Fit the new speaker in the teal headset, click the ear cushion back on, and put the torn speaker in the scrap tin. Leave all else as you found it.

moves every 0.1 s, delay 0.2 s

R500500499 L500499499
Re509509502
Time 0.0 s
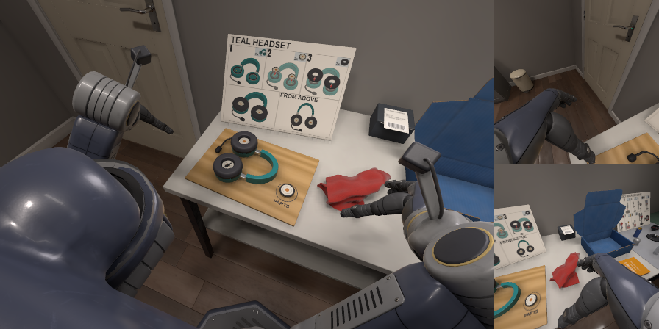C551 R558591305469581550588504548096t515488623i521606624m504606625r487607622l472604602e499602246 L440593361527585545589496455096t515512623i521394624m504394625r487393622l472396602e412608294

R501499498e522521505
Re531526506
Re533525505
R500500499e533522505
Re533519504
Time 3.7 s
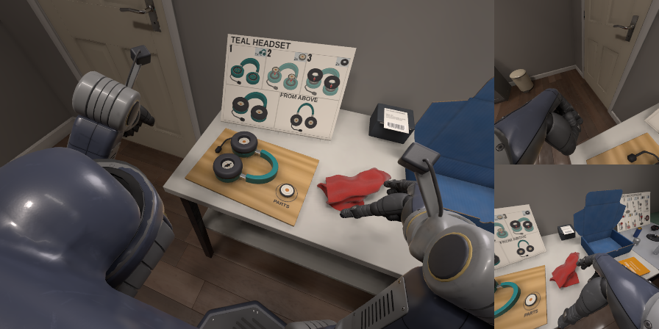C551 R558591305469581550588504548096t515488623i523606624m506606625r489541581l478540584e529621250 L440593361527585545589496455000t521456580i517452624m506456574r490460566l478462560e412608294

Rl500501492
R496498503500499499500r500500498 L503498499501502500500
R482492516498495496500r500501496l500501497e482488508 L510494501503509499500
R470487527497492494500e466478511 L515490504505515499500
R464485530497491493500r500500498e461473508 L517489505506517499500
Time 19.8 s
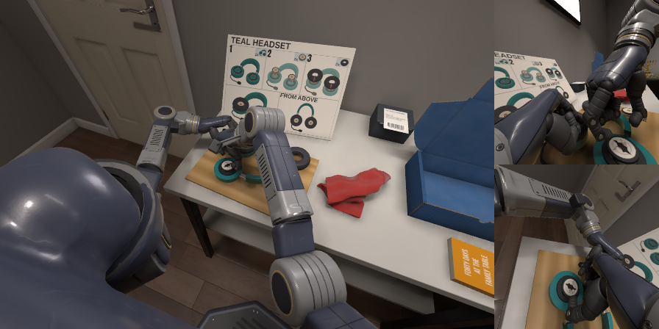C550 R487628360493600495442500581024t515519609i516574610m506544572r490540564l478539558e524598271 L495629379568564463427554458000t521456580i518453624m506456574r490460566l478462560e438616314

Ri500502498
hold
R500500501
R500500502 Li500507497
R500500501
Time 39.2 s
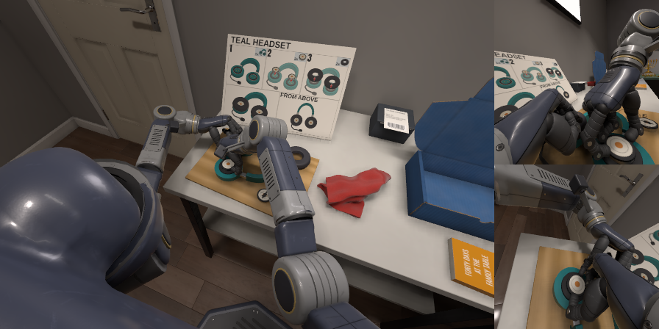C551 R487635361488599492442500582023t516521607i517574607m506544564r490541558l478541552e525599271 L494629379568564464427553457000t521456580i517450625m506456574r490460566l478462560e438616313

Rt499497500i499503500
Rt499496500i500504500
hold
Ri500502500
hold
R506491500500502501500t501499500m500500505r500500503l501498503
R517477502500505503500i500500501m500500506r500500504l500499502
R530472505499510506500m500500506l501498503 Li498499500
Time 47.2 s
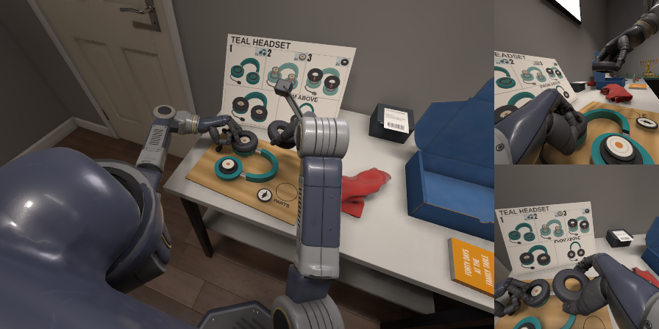C551 R525602360458579546573499568064t515509626i523588627m507588625r490542556l478542550e525613258 L494629379568564464427553458000t521456580i517449625m506456574r490460566l478462560e438616314

R485518497509511498500
R482518498507507499500
R477518499501497500500 Li499498500
R472518500495487501500
R469515501493483501500t502538492m499481497r500501500
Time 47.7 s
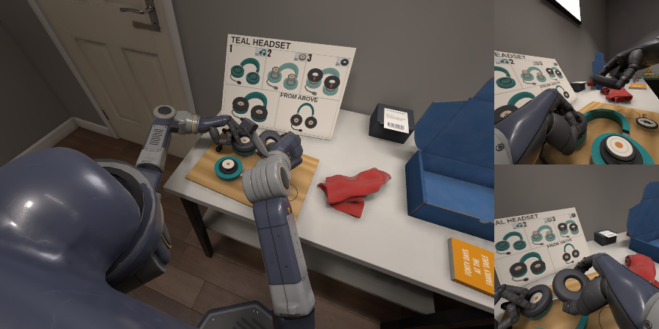C550 R517612359474569568586485549064t515509626i523588627m507588625r490542556l478542550e524621245 L494629379568564464427553457000t521456580i517449625m506456574r490460566l478462560e438616314

R467510502493483501500
R465507502492483502500
R467507502492484502500
R474513501494487501500
R481517500497491501500
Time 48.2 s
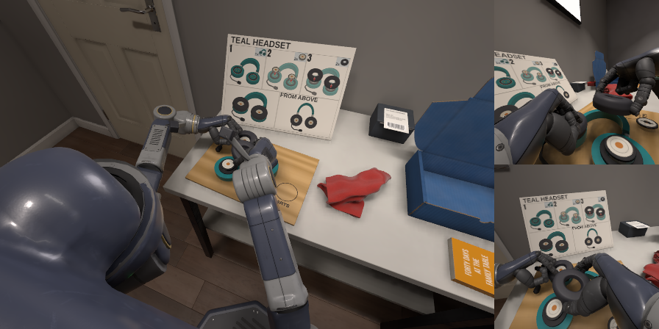C550 R497621360454576546566495575064t515509626i523588627m507588625r490543556l478542550e522618249 L494629379568564464427553457000t521456580i517450625m506456574r490460566l478462560e438616314

R490517499499495501500
R498515499 Li499497500
R501509499
R500503499
hold
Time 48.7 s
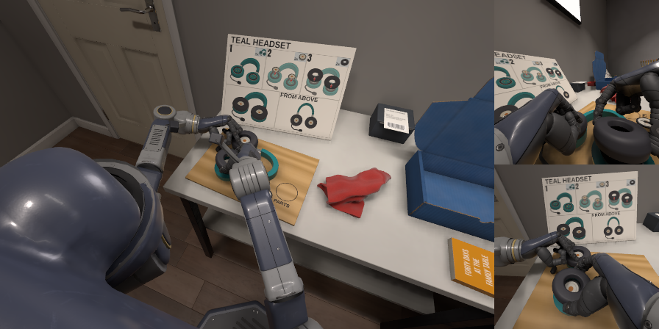C550 R490629360448577536557499582066t515507626i523589627m507588625r490543556l478542550e523619248 L494629379568564464427553457000t521456580i517450625m506456574r490460566l478462560e438616314

hold
hold
hold
R500501500497500499500
R500502501496500497500
R500503501497500498500
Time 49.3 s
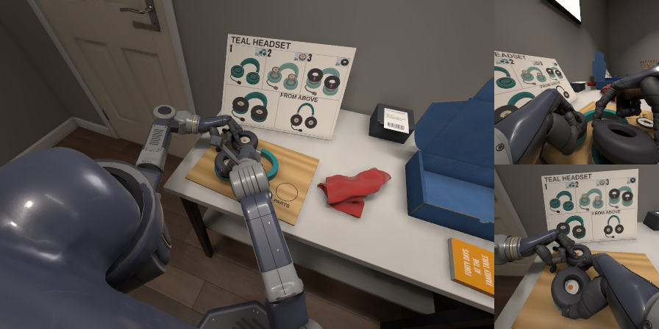C550 R489630360448578536557500582074t514502625i523591627m507591626r490543556l478542550e522618249 L494629379568564464427553457000t521456580i517449625m506456574r490460566l478462560e438616314

R500502500
R499501500
R498501501500500499500
R497500501499500498500
R498500501498500497500t504545494i499479499m499475496
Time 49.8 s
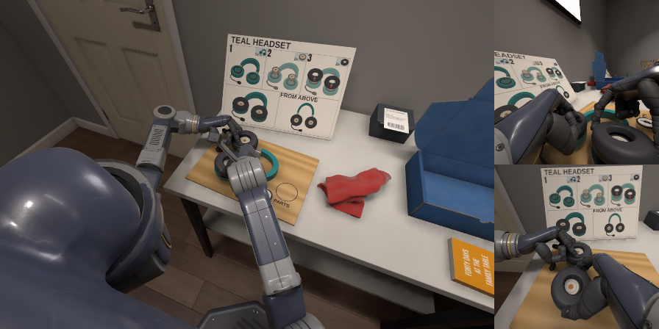C551 R489631360450580533557502582076t514501625i523592626m507592626r490543556l478542550e522617250 L494629379568564464427553457000t521456580i517449625m506456574r490460566l478462560e438616314

R498500501496500495500
R499500501495500493500
R499501500496500493500
R500504499497500495500
R501507498498500497500
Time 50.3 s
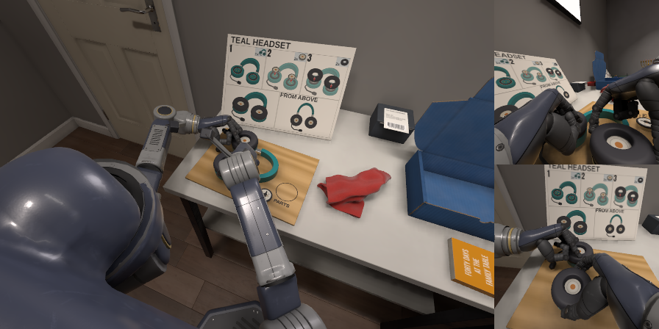C550 R488631361458586528557502582078t515500625i524593626m506593626r490543556l478542550e519613254 L494629379568564464427553457000t521456580i517449625m506456574r490460566l478462560e438616314

R502510498 Li499498500
R502513498
R503515497 Li499498500
R503518497 Li499498500
R503519497t501550493m499475495
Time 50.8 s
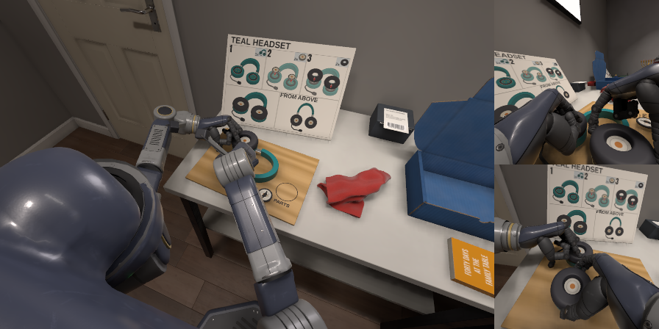C550 R488632361461588528557499582080t516499625i525593626m506594626r490543556l478542550e520613255 L494629380568564464427553457000t521456580i517449625m506456574r490460566l478462560e438616314

R503519497 Li499499500
R502518498
R501512499
R500505500
R500499500
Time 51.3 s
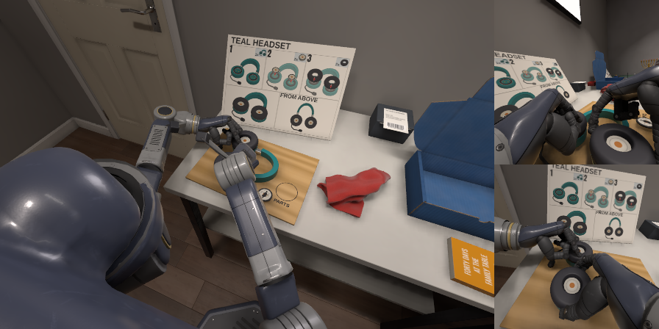C550 R489633361461587529557498582081t517498625i526594625m507594625r490543556l478542550e520614255 L494629380568564464427553457000t521456580i517448626m506456574r490460566l478462560e439616315

R500495500496500501500
R500494500 Li499500499
Rt506550493m500474496
R500497499
hold
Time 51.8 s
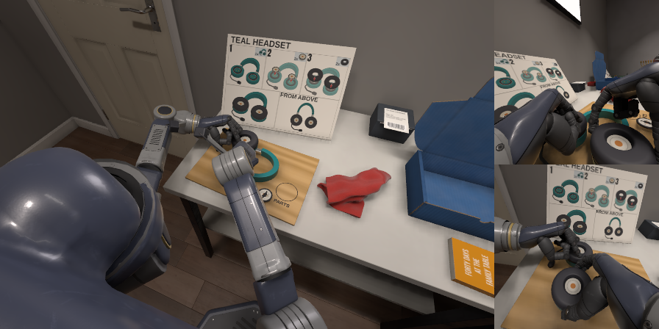C551 R488631361462589527557500582081t514499625i524594625m506595625r490543556l478542550e519612255 L494629379568564464427553458000t521456580i517449625m506456574r490460566l478462560e438616314

hold
R500500499
R500502499t504538498i498482501m500480498
R500502499t501513501i499494501m500493500
Rt500499500i500501500m500501500
R500501499t500498500i500502500m500502500 Li499501499
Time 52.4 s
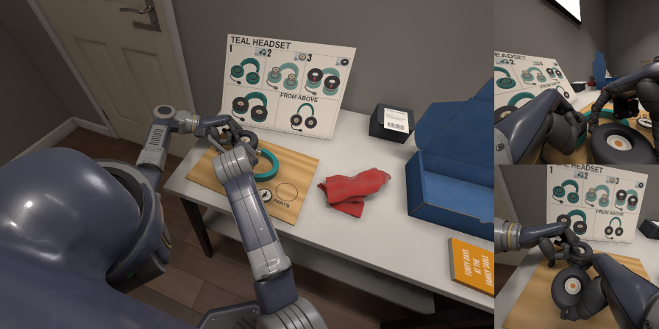C551 R488632361462588527557500582081t514498625i524594625m506595625r490543556l478542550e519613255 L494629379568564464427553457000t521456580i517449625m506456574r490460566l478462560e438616314

Rt501498500i500503500m500503500
Rt501497500i500504500m500504500
Rt501493499i500509499m500509500r500498503l500498504
Ri500506499r500497504l500499503
Ri499504499r500498506l501498505
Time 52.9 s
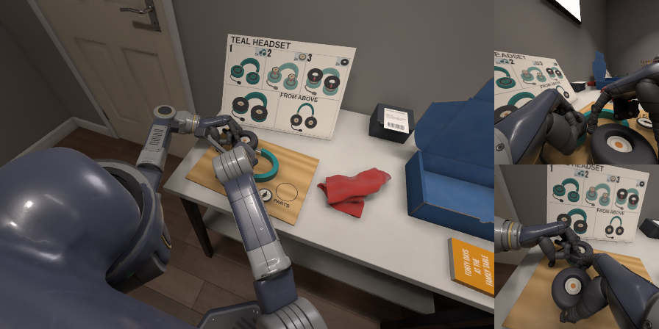C551 R488632361461588526557501582092t515493624i524600625m506600625r490543556l478542551e519612255 L494629379568564464427553457000t521456580i517449625m506456574r490460566l478462560e438616314

Rm500501500l501499502
Rt500499500l500500502
Rr500500502l500500502
R500497499r500500502 L501502498
R500484499r500500502 L501490498
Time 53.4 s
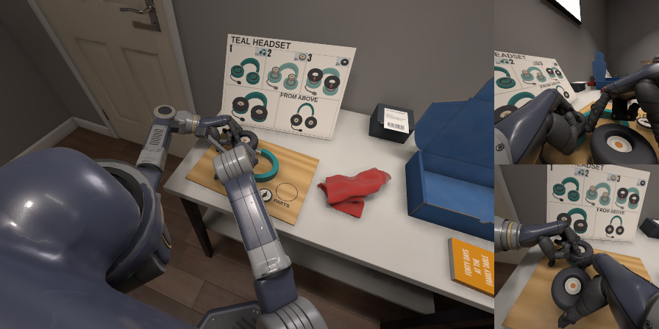C551 R488632361461589525557502582096t515488623i523604625m506607625r490540562l478540556e519612255 L494629379568564464427553457000t521456580i517449625m506456574r490460566l478462560e438616314

R500469499r500500502l500500502e491490506 L500477498i499500499e494496502
R500463499r500500502 L500468498i499498500e492493504
R500465498 L500467498i500499500
R501479498l501500501 L500467499
R501493499 L500470499i500499500
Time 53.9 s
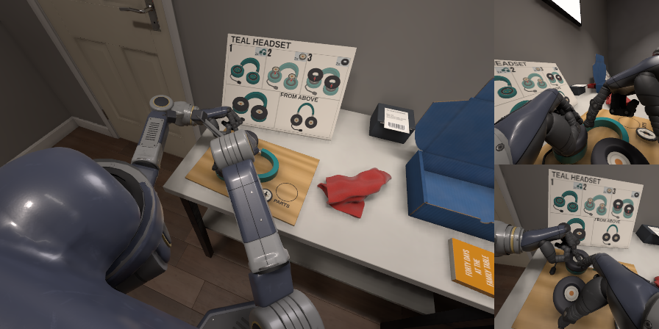C551 R488618361461588525557502582096t515488623i523605625m506607625r490540566l478540559e516607258 L495617379567565464426552457000t521456580i517454624m506456574r490460566l478462560e436614314

L501481498i500499500
hold
L500499499i500499500
hold
Li499498501
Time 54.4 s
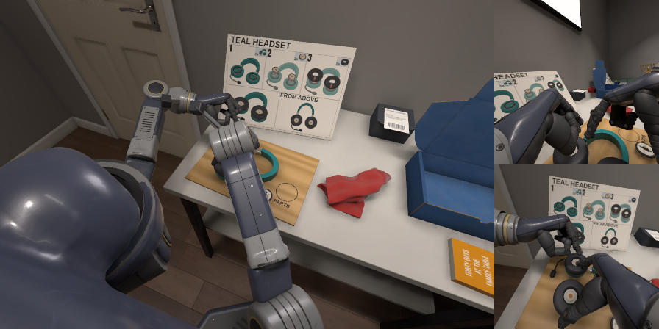C551 R488616361461589525557502582096t515488623i523605625m506607625r490540566l479540559e515606258 L495609379567565464426552457000t521456580i518455624m506456574r490460566l478462560e435613316

Lt500499507i498489503
Lt498507527i497475505
Lt496530542i497458503
Lt495553534i499450499l501499500
Lt496548515
Lt498527500i500477495
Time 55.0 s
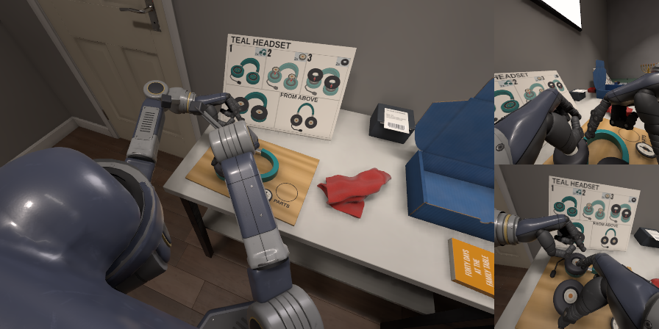C551 R488616361461589525557502582096t515488623i523605625m506607625r490540566l479540559e515606258 L495609379567564464426553457016t518472617i515426629m506456574r490460566l478462560e435613316

Lt499509497
Lt500503499
hold
hold
hold
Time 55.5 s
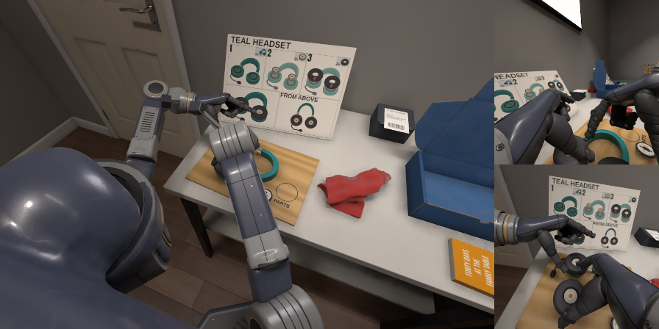C551 R488616361461589525557502582096t515488623i523605625m506607625r490540566l479540559e515606258 L495609379567564464426553457071t515512623i515394624m506456574r490460566l478461560e435613316

hold
R513485506503500504500
R526470513506500508500
R531464516507500509500
R530465516508500509500 L502500496500500501500t500491501i500504501
R530466516508500509500 L507506485503502506500t500484501i500511502
R530466516507500509500 L512512473506504512500t500484498i501506502
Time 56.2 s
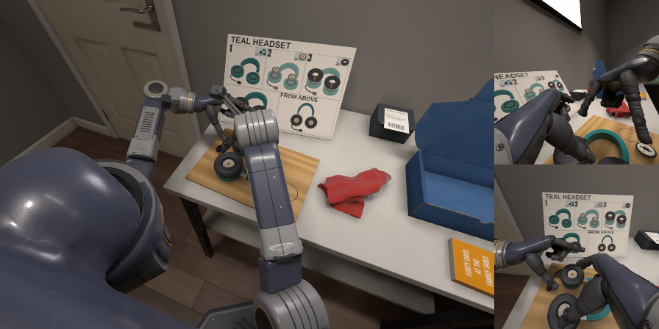C551 R498603367452581533557501582096t515488623i523605625m506606626r490540566l479540559e519605263 L495609379567565464426552457071t515512623i515394624m506456574r490460566l478461560e435613315

R530465516507500509500 L516513467508504515500t500487491i501496499
R528468514507501509500 L517514467508504515500t500488484e498509485
R517481508 L516514467507504515500t502491495i500507501l500500499e498507487
L515514468507504515500t500501502i500507501e500507488
R499499499501500500500 L516515468508505515500t500500498i500513499l501500500
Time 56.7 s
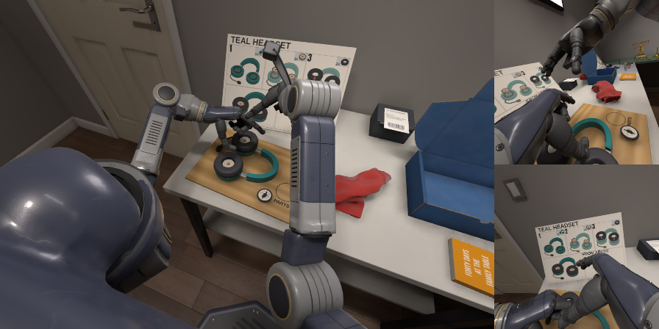C551 R514585376440567543558500582096t515488623i523604625m506606626r490540566l479540559e523599270 L501617364547582469413537468046t516487613i515396624m506456574r490460566l478461560e435619307

R500499498 L517515467508505515500t499499492i500511492l501500500
L517515467507504514500i499513487
L517515467507504514500t499499499i500508494
L516515467507504515500t500494498i500506500m500500498r500500498l500500498
L515514469507504514500t500500499i501502495m501500500r501500500l500500501e504502499
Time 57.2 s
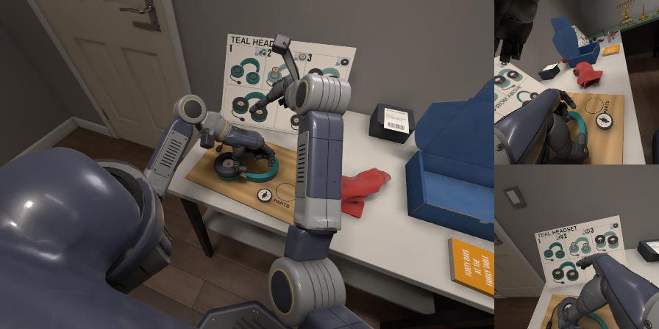C551 R514585377439567543557500582096t515488623i523604625m506606626r490540566l479540559e524599270 L509627347519596479403515479032t516485608i515418615m506456574r490460566l479461559e437623301

L509508481504503509500t500497499i500502498m500500499r501500500l501500500
L503502493t500503500i500497496m500500501r500500501l500500501
L500500498500500500500i500500495
Li500500495
hold
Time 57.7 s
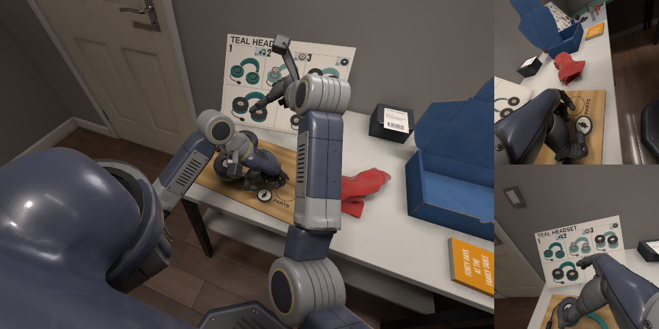C551 R514585377439567543558500582096t515488623i523604625m506606626r490540566l479540559e523599270 L513632337502599486401499484030t516483608i515420612m506456574r490460566l479461559e438624301

L501499499
R500499498
hold
R500499498
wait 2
L500514500
L500527501
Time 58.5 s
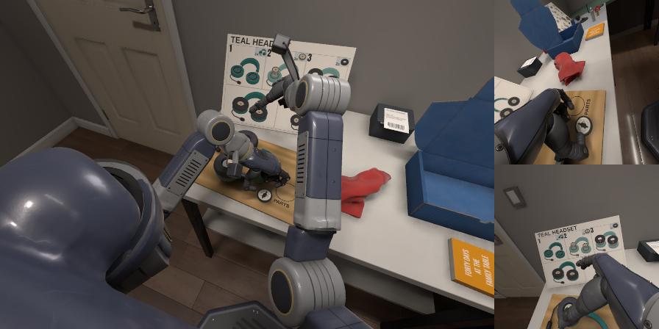C551 R514585377439567543558500582096t515488623i523604625m506606626r490540566l479540559e523599270 L514632337502599486401500484031t516485607i516421608m506456574r490460566l478461560e439624301

L500523500501500500500
L500514499
L500510499
L500508499
L500505499
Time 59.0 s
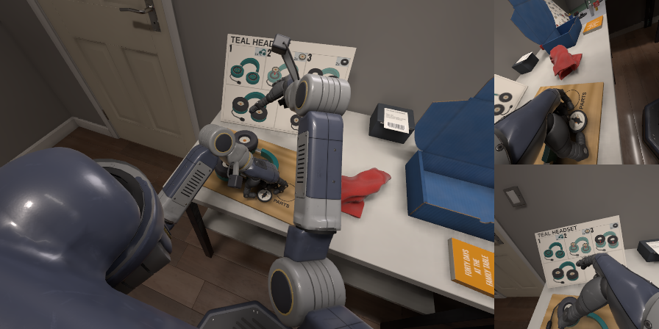C551 R514585377439567543558500582096t515488623i523604625m506606626r490540566l479540559e523599270 L514643338502599486401500484031t516485607i516421608m506456574r490460566l478461560e441627293

hold
hold
Lt501497499i501504499
Lt501489499i501512499
Lt500498500i500503500
Lt500494498i501506498m500500497r500500498l501500498
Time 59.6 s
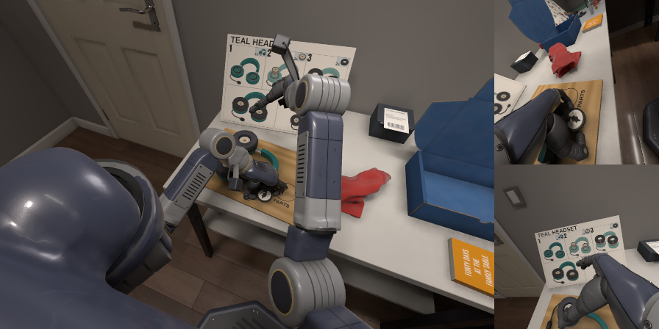C551 R514585377439567543558500582096t515488623i523604625m506606626r490540566l479540559e523599270 L514644338502599487401500484030t516484607i516422608m506456574r490460566l478461560e442628292

Lt501491497i502508496r500500497
Lt501490497i502509496m500500497l501500497
Lt501490497i501509497m500500497r500500497
Lt501490498i501510498m500500497r500500497l501500497
Lm500500497r500500497
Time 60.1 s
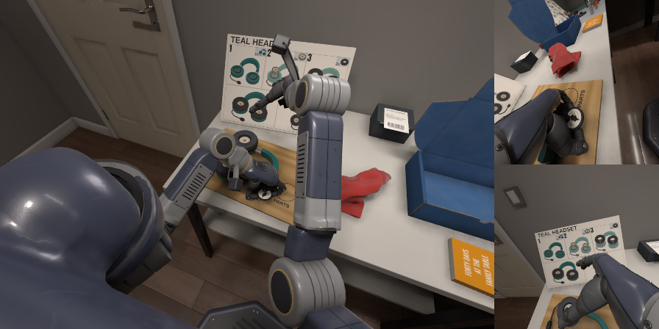C551 R514585377439567543558500582096t515488623i523604625m506606626r490540566l479540559e523599270 L514644338502599487401500484020t517478606i517428606m506456571r490460563l479461557e442628292

Li502510497m500500497r500500497l500500498
Lm500500497r500499497l500500498
R503500495 L500496499
R515501480500502501500 L498478501499499499500m500500497r500499498l500499498
R528502464501505502500 L496460504498497498500
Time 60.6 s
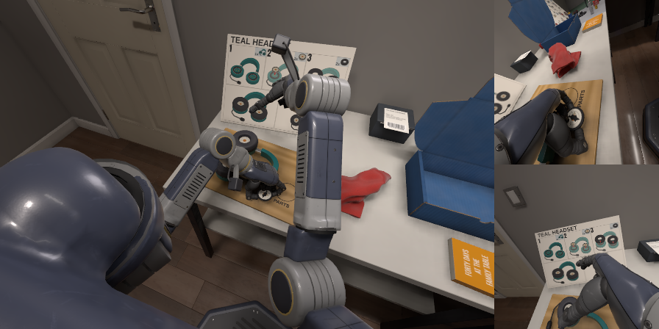C551 R514585376439567543558499582096t515488623i523604625m506606626r490540566l479540559e524600270 L513644338502599487401500484019t517477606i517428607m506456566r490460559l479461553e441628292

R534502456502506502500e502526478 L492459509496492496500e488486525
R535502455502506502500 L488466514493488494500m500499499r499499499l500499499
R535503456501506502500 L485470518491486493500
R535503457501506501500 L485472519491485492500
R535503457501506501500 L484472519491485493500r500498499l500499499
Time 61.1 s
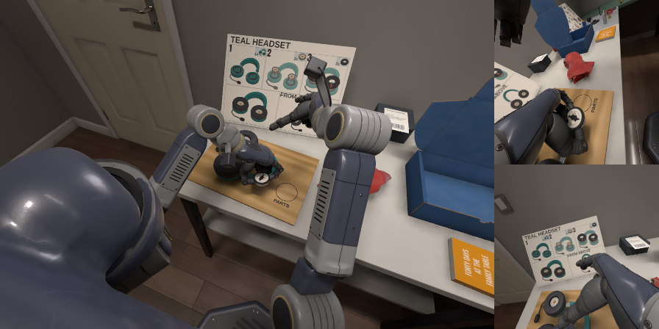C551 R530586357442564551565499576096t515488623i523604625m506606626r490540566l479540559e526613259 L509625343512597480405505470020t517477606i517428607m506455563r490459557l478459552e436622303

R535503456501506502500 L484472518491486493500
R535503456501506502500 L485472518491486493500
R535503456501506502500 L485472518492486493500
R536503456501506502500e510512483 L484472518492486493500
R536503456501506502500e510511484 L484472518491485492500
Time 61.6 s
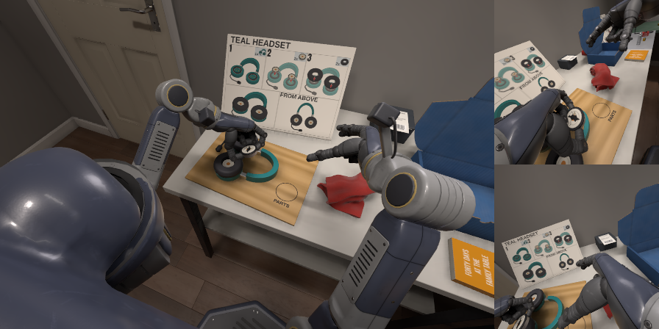C551 R549588334447561559574500567096t515488623i523604625m506606626r490540566l479540559e532623248 L501610354532589469418510444020t517477606i517428607m506455563r490457556l478458551e433617307

R535503457501506501500e512511484 L484471518491485492500
R532503460501506501500e512509486 L485472517492486493500
R520501474501504501500e507505492 L485472517492486493500
L485472517491486493500
L484472518491486493500e490487508
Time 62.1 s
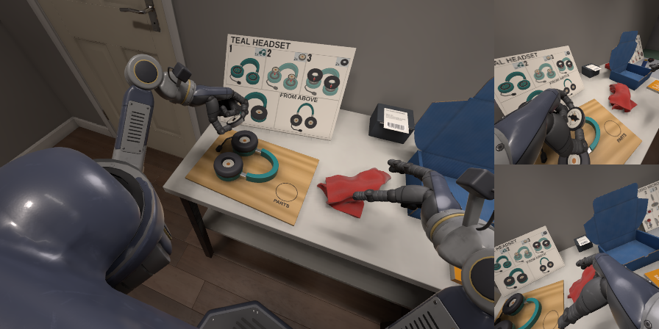C551 R566590313452558566581500559096t515488623i523604625m506606626r490540566l479540559e537628240 L494595364552579467436510423020t517477606i517428607m506455563r490457556l478458551e429613311

R500500500 L484472517492486493500e490487507
L485472516492485493500e492488507
L486473515492486493500e494488507
L492484508495492496500
L498495502
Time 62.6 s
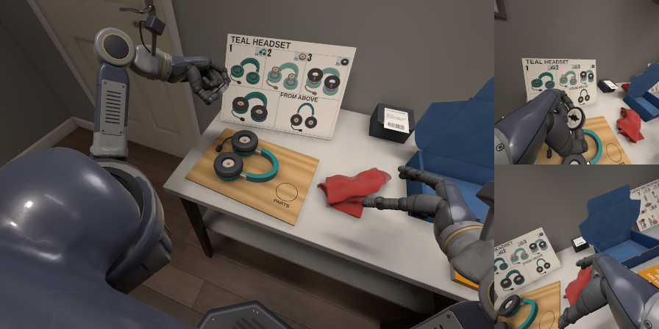C551 R568590311453558567582500558096t515488623i523604625m506606626r490540566l479540559e538628240 L485578375572564473464501407020t517477606i517428607m506455563r490457556l478458551e424604316

hold
L501499498501500500500
hold
hold
B503501494
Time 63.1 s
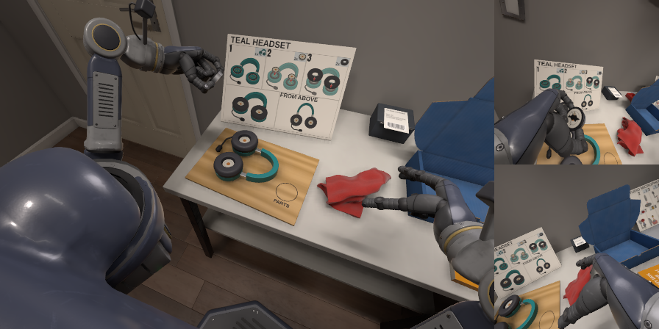C551 R568590311453558567582500558096t515488623i523604625m506606626r490540566l479540559e538628240 L484575377575561474468500405020t517477606i517428607m506455563r490457556l478458551e424604317

B509504483
L501500500 B515507472
B521509461
B527511451
B531512443
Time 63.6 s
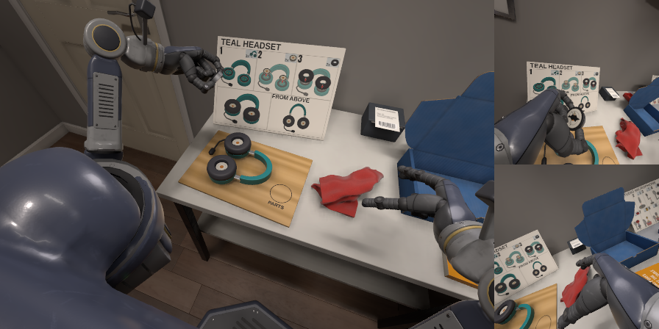C550 R568590312453557567582500558096t515488623i523604625m506606626r490540566l479540559e538628241 L484575377575561475468500405020t517477606i517428607m506455563r490457556l478458551e424604318

B535513436
B538514430
B540515426
B541515424
B541515425
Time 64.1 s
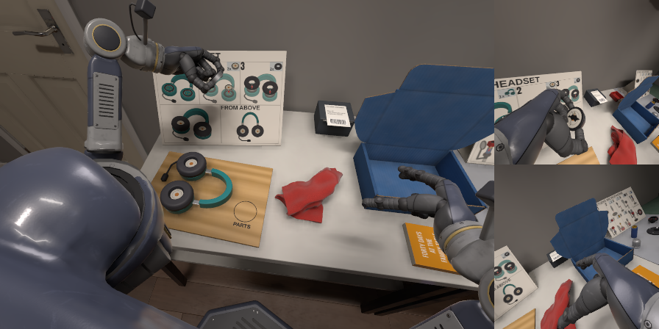C551 R568590311453558567582500558096t515488623i523604625m506606626r490540566l479540559e539628241 L484575377575561474468500405020t517477606i517428607m506455563r490457556l478458551e427604321

B540515427
B537514430
B534513436
B531512443
B526511452
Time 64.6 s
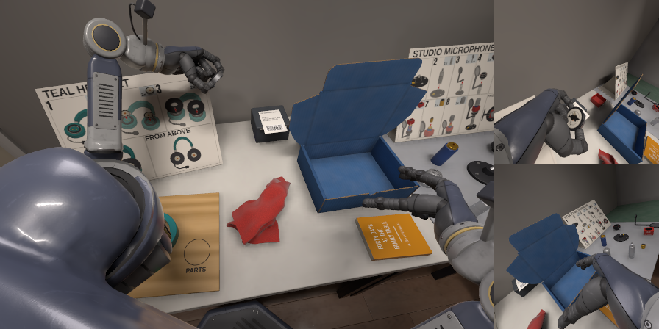C551 R568590311453558567582500558096t515488623i523604625m506606626r490540566l479540559e538628239 L484575376575561474468500405020t517477606i517428607m506455563r490457556l478458551e424604316

B520509462
B515506472
B509503483
hold
hold
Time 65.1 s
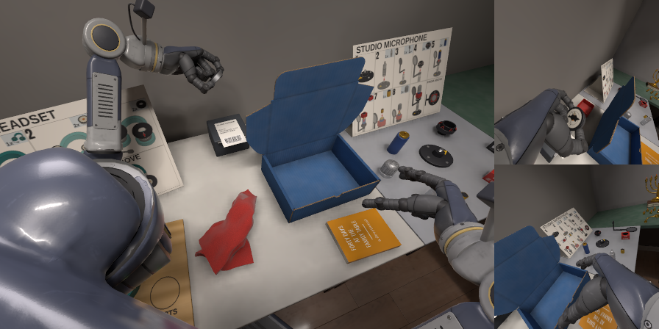C551 R568590311453558567582500558096t515488623i523604625m506606626r490540566l479540559e538628239 L484575376575561474468500405020t517477606i517428607m506455563r490457556l478458551e424604316

hold
hold
hold
hold
hold
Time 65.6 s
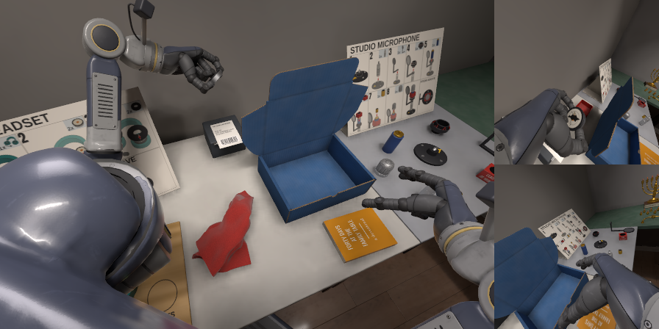C550 R568590311453557567582500558096t515488623i523604625m506606626r490540566l479540559e538628240 L484575377575561475468500405020t517477606i517428607m506455563r490457556l478458551e424604317

hold
L516510507506504501500t502490497
L533521516512507503500
L540526518513508504500
L539525518514509503500
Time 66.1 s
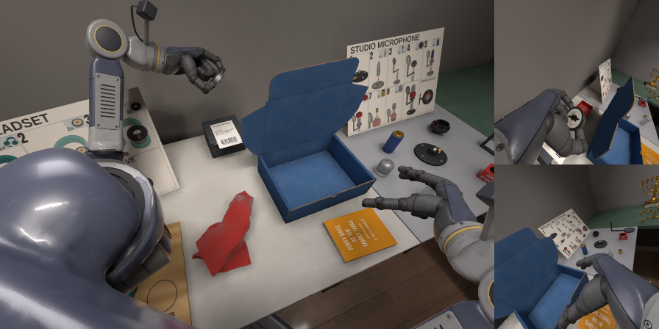C550 R568590311453557567582500558096t515488623i523604625m506606626r490540566l479540559e538628240 L489579380573564475464505407020t518477606i517428607m506455563r490457556l478458551e428606318

L537525517514509503500
L537525517514508503500e516503507
L538525517514508503500
L538525518514508503500
L538525518515508503500
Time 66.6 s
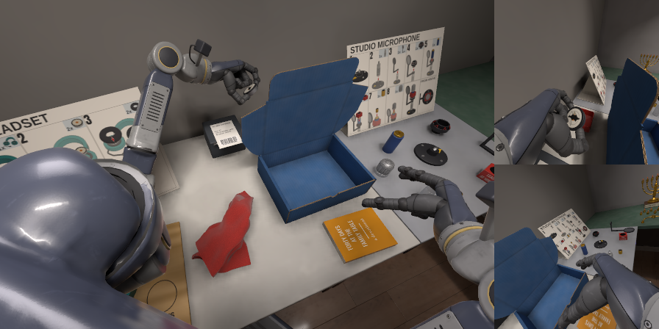C551 R568590311453558567582500558096t515488623i523604625m506606626r490540566l479540559e538628240 L509593390565574481448525418020t518477606i517428607m506455563r490457556l478458551e438609322

L538525518515508503500
L538525517514508503500
L538524517514508503500
L538525518514508503500
L538525518515508503500
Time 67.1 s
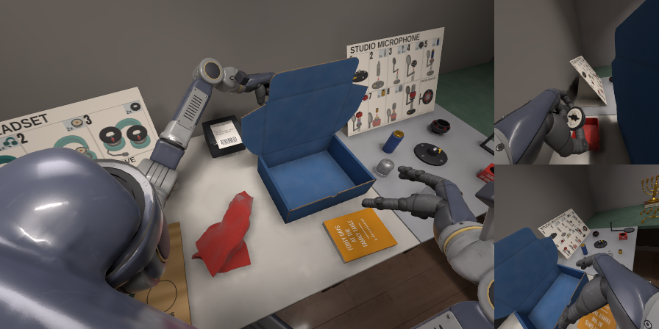C551 R568590311453558567582500558096t515488623i523604625m506606626r490540566l479540559e537628240 L530608401558581491433540437020t518477606i517428607m506455563r490457556l478458551e451608328

L538524518515508503500
L535523516513507503500
L521514509508504502500
L506503502504501501500
hold
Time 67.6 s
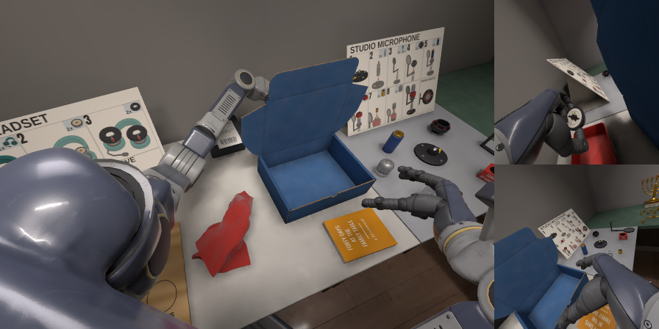C551 R568590311453558567582500558096t515488623i523604625m506606626r490540566l479540559e537628239 L548621410553585502423548458020t518477606i517428607m506455563r490457556l478458551e464603334

L500498499
hold
hold
L502510498500501500500e502499501
L503521498e506500500
